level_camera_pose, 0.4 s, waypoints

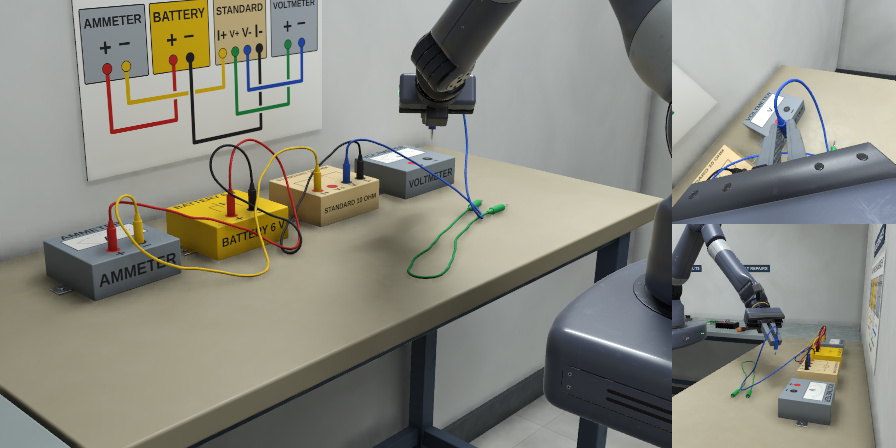R 156 320 1440, 4 54 84, 100 0 -5, 10. Camera 472, 0 33 94, 100 -1 0
R539580610504554584600500495010

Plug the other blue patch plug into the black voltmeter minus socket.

R535583624499543590600500501000
